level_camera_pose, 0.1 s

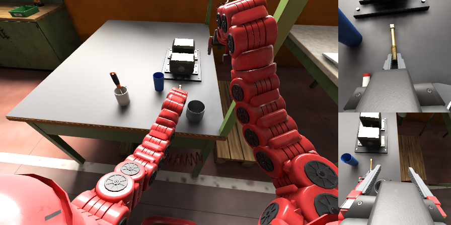R 216 304 584, 20 75 63, 97 -7 -23, 80. L 63 648 670, 8 72 69, 99 0 -12, 13. Camera 663, 0 77 64, 100 0 0
R554576396520575563597493477080 L516662417508572569599500488013

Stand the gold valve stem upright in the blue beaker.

L516659418508572569599501487000
